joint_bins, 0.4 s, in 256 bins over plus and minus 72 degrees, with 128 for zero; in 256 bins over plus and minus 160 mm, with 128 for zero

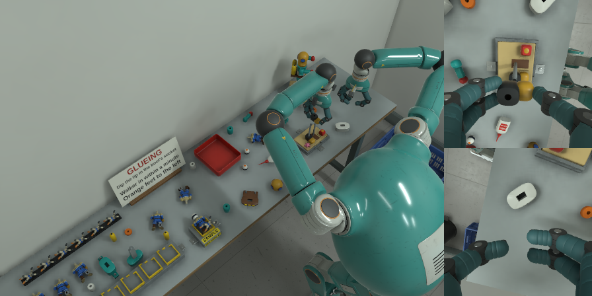R joints 99 104 -52 129 -71 93 -148, 389 -316 120, -1 -1 -100, 93 36 -1, 19, tips 0 -19 130, 12 17 131, -12 17 131. L joints 138 22 -78 82 -72 91 -90, 424 -138 140, 0 0 -100, -100 0 0, 36, tips 0 25 145, 12 -27 146, -12 -28 146. Torso joints 337. Base. Camera -233 862 1475, 47 -38 -80, -65 -76 -3

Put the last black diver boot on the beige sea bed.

128 128 128 128 128 128 128 39 128 128 128 128 128 128 128 128 128 127 126 128 128 128 127 129 43 128 128 128 128 128 128 128 128 128 128 128 128 128
